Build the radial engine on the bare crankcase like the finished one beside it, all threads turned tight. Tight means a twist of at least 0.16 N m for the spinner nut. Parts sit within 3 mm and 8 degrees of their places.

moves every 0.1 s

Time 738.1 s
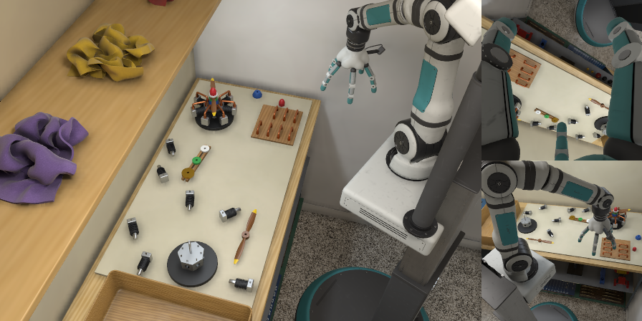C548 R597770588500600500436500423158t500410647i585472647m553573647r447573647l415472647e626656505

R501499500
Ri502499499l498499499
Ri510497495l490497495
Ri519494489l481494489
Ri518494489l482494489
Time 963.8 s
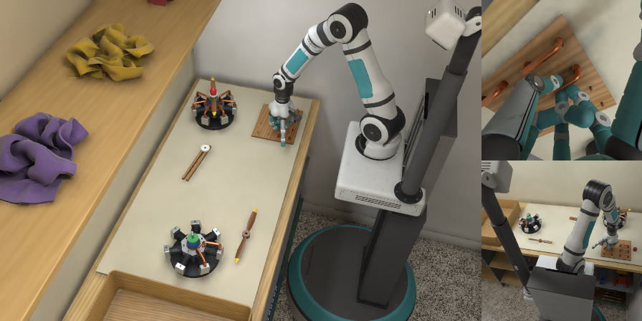C548 R545856623500600500404500528007t500488647i610464630m507509648r493509648l520507593e586709584

Rt500508495m494492494r507492495
Rt500509495r507492494
Rt500511494m495495495r505495495
hold
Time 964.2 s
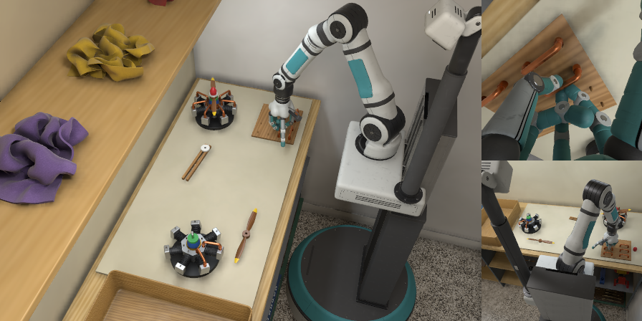C548 R545856623500600500404500528006t500489647i610464630m507509647r494509648l520507593e586709584

hold
R501494499
R501487499
R500476496500498500500
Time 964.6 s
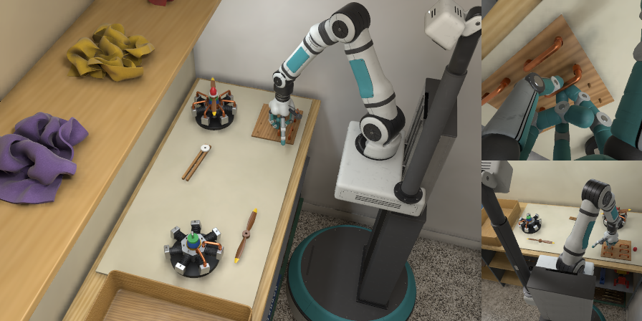C548 R545854623500600500404500528006t500490646i610464630m506510647r494510647l520507593e588708583

R497467492500496500500
R492463482500491501500
R487465471499486501500
R482474461499481501500
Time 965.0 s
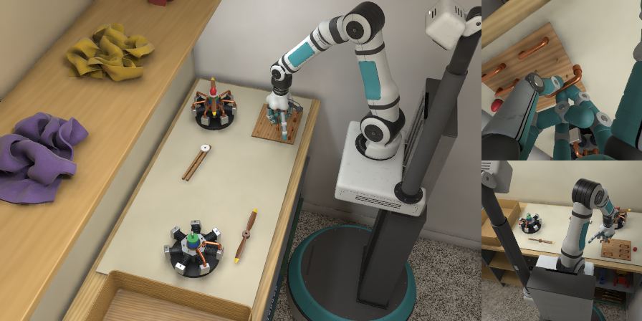C548 R540838613499600499401499511006t500490646i610464630m506510647r494510647l520507593e595701572

R478484454500477501500
R477492451500476502500
R477497450499475502500
R477499450499475502500
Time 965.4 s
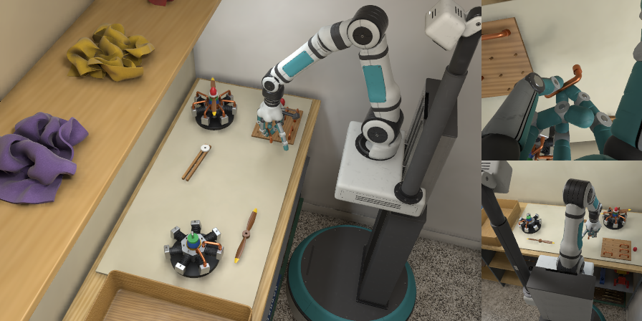C548 R530835591497600499403497475006t500490646i610464630m506510647r494510647l520507593e596699563

R477500450499475502500
R477500451500475502500
R476499451500475503500
R476499451500475503500
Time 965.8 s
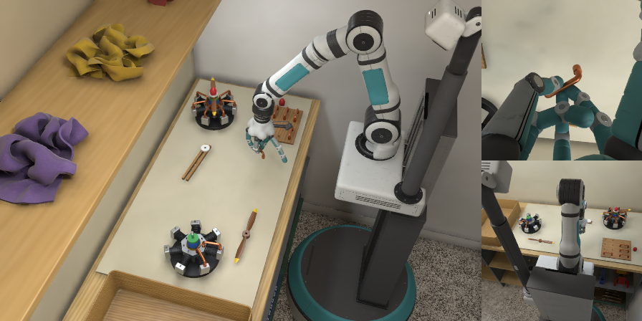C548 R520835569495600498420495441006t500490646i610464630m506510647r494510647l520507593e593699557

R477500451500475502500
R477500451500475502500
R477499451500475503500
R477499451500475503500
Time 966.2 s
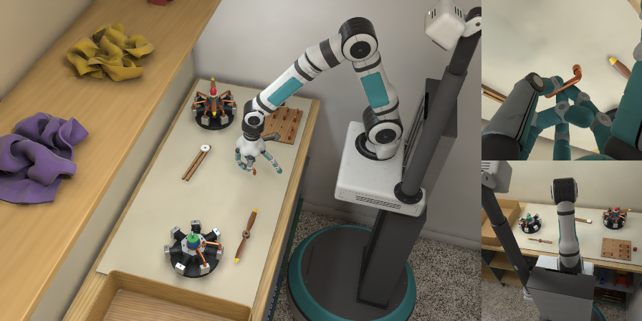C548 R511835550493600498444494418006t500490646i610464630m506510647r494510647l520507593e588701551

R477499451501476503500
R478500451501476503500
R478499452501475503500
R477499452501475503500
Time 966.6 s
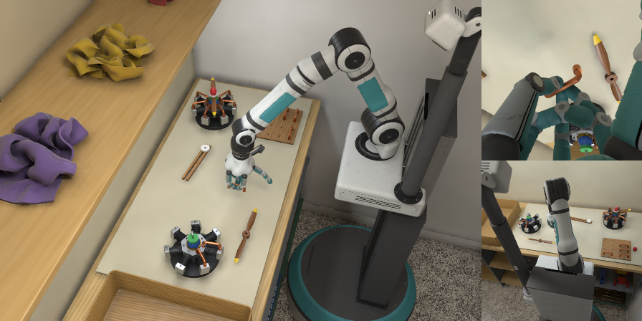C548 R499835526490599497483495402006t500490646i610464630m506510647r494510647l520507593e581705543

R477499451501475503500
R478499451501476502500
R478499451501476503500
R477499451502475503500
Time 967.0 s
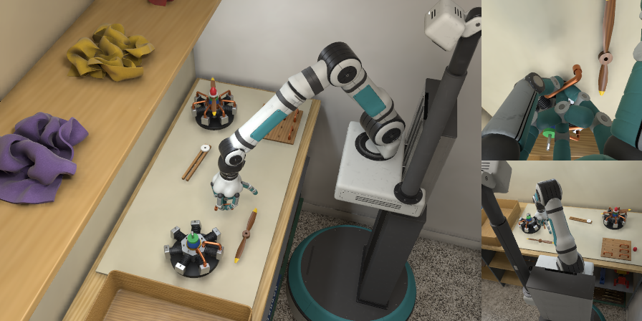C548 R489835504488599496520498402006t500490646i610464630m506510647r494510647l520507593e574710535

R478499452502476503500
R480499457501478503500
R484499464501481503500
R489498475501487502500
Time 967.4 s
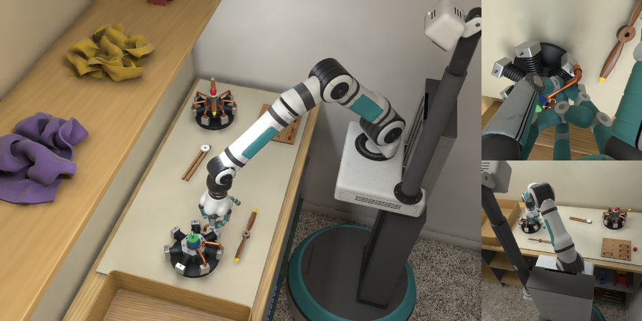C548 R481835486487599495549502413006t500490646i610464630m506510647r494510647l520507593e568717526

R494498485501493501500
R497499493500497501500
hold
hold
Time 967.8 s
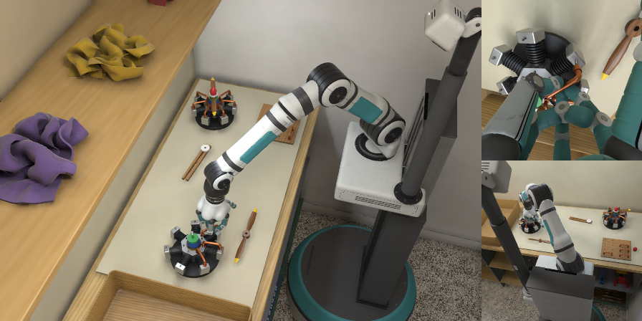C548 R479835483486599495553503415006t500490646i610464630m506510647r494510647l520507593e566720524

hold
hold
hold
R502498502
hold
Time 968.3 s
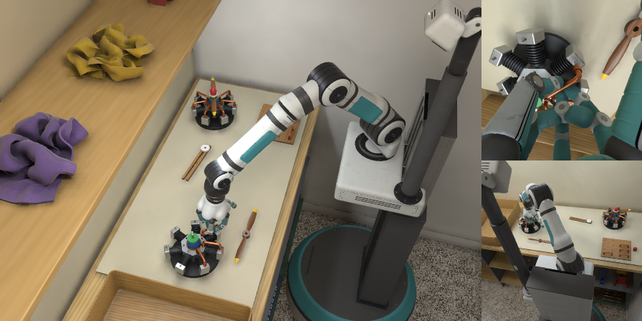C548 R479835483486599495552503415006t500490646i610464630m506510647r494510647l520507593e566719524

hold
hold
R500501501498498498500
R500503502496497497500
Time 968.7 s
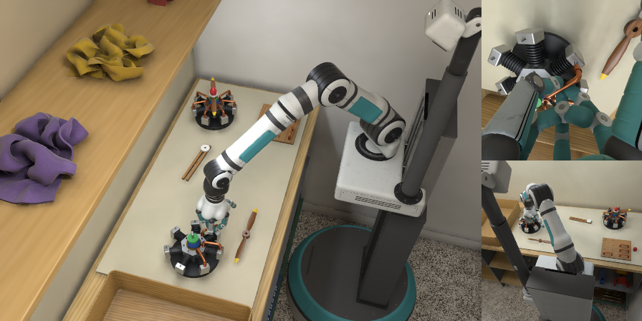C548 R479836483488599492554500416006t500490646i610464630m506510647r494510647l520507593e566720524

R500504502
R501503501
R502502501
R502502501
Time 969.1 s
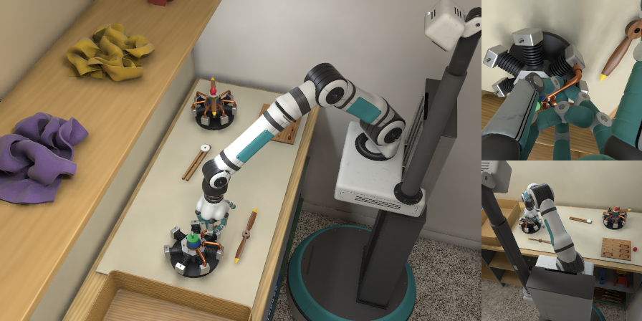C548 R479838483489599491555498416006t500490646i610464630m506510647r494510647l520507593e565721525

R500502501
R499501500
R500500500501500499500
R500500500502500497500
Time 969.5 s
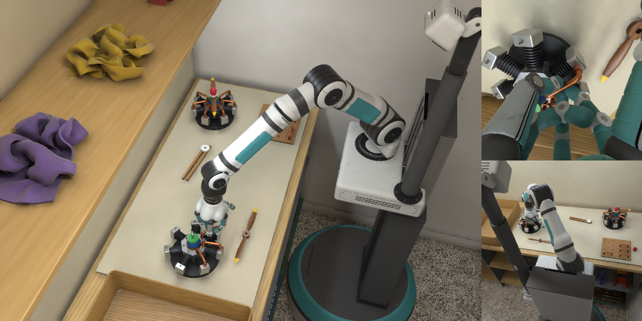C548 R478839483490599492555499416006t500490646i610464630m506510647r494510647l520507593e564722524

R500501500502500496500
R500502500503500495500
R499501500503499495500
R500502499503499496500
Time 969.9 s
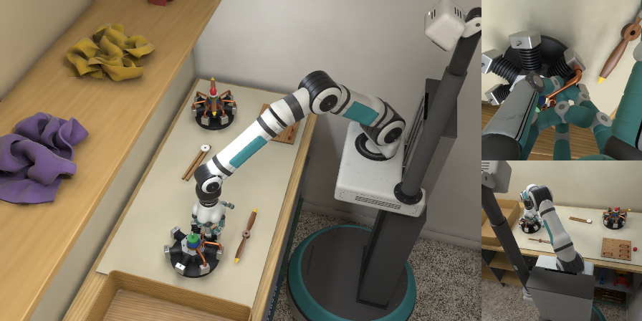C548 R478840483498600496555498417006t500490646i610464630m506510647r494510647l520507593e561726523

hold
hold
hold
R501499501t500493500m503504500r497504500
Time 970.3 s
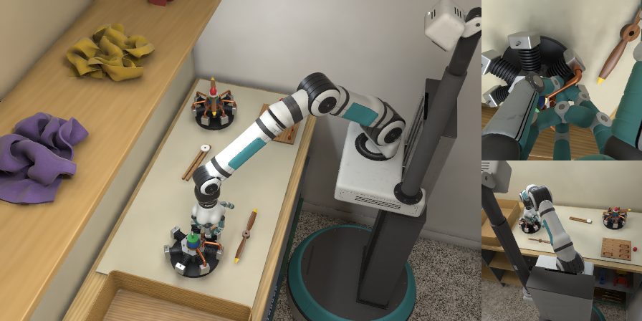C548 R478840483498600497555499417006t500490646i610464630m506510647r494510647l520507593e560727522

Rt500490499m504506500r496506500
Rt500490499m504506500r496506500
Rt500493500m503503500r497503500
Rt500499501m501501500r499501500
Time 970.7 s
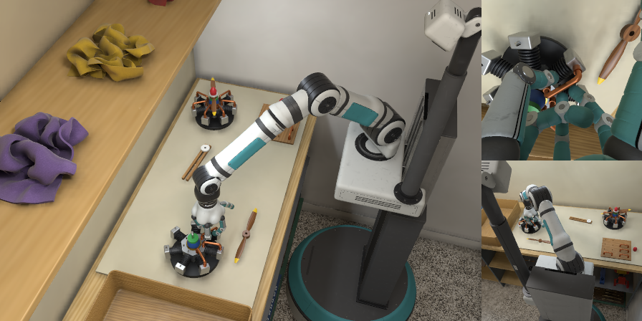C548 R478840483498600497555498417022t500480645i610464630m510515647r490515647l520507593e560727522

Rt500502502m500499500
hold
hold
hold
hold
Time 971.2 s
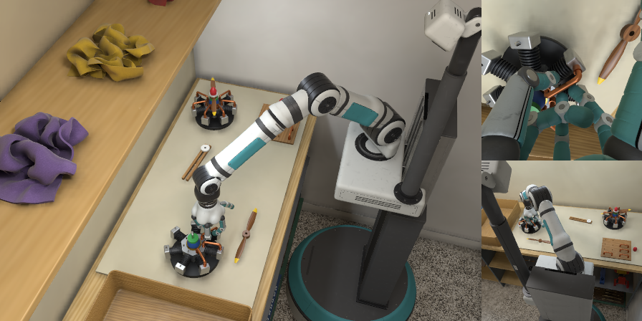C548 R478840483498600497555498417020t500482647i610464630m510514647r490515647l520507593e560727522

R501491501
R503482501
R512471505
R521465508
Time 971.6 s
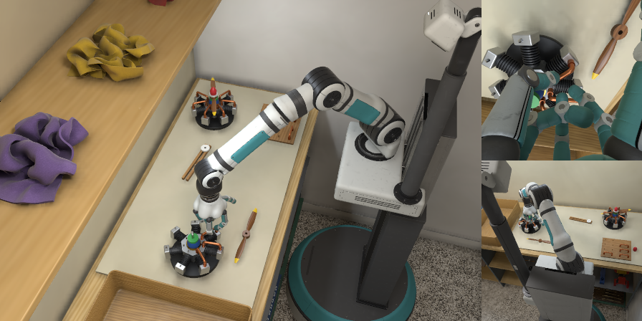C548 R481831484498600497555499417020t500482647i610464630m510514647r490515647l520507593e563723523

R523471509
R520483508
R511493505
R504497502
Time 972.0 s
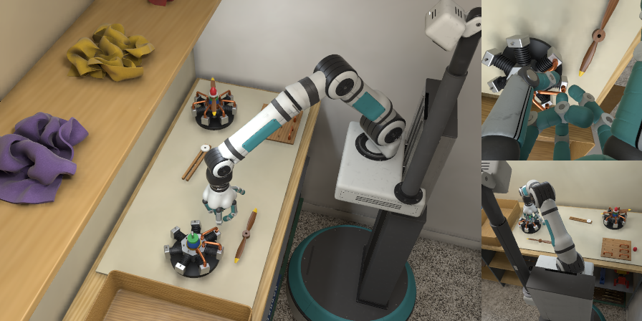C548 R487825487498600497555499417020t500482647i610464630m510514647r490515647l520507593e570715527

hold
hold
B500503500
B500511500
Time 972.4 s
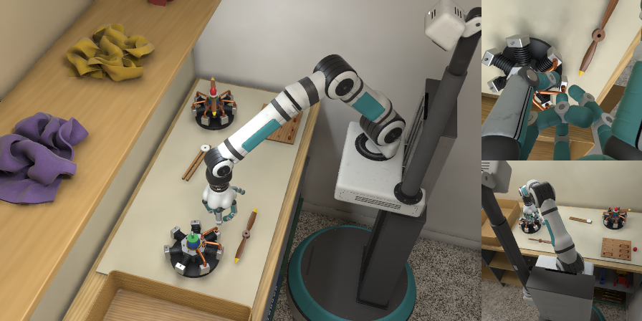C548 R487825486498600497555498417020t500482647i610464630m510514647r490515647l520507593e570715526

B500522500
B500533499
B500542499
B500548499
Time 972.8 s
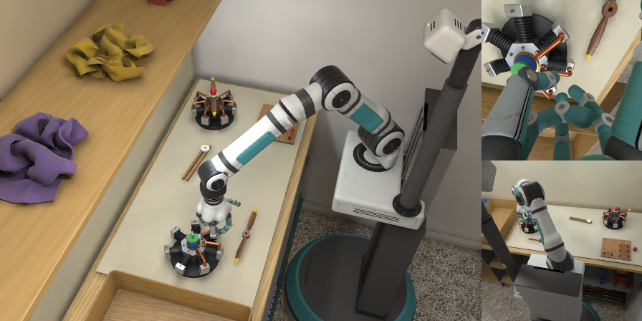C548 R483825472498600497555498417020t500482647i610464630m510514647r490515647l520507593e567715514

B500551500
B500553500
B500552499
B500547499
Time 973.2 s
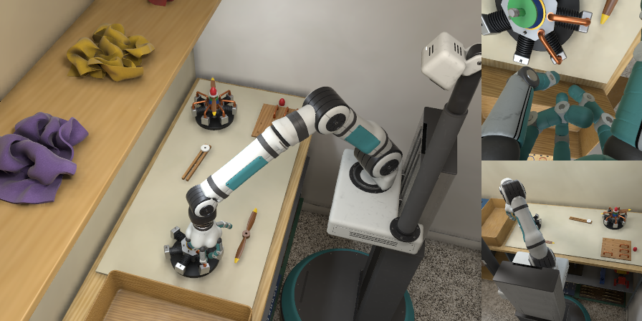C548 R476825450498600497555499416020t500482647i610464630m510514647r490515647l520507593e560715492

B500540499
B500532500
B500522500
B500511500
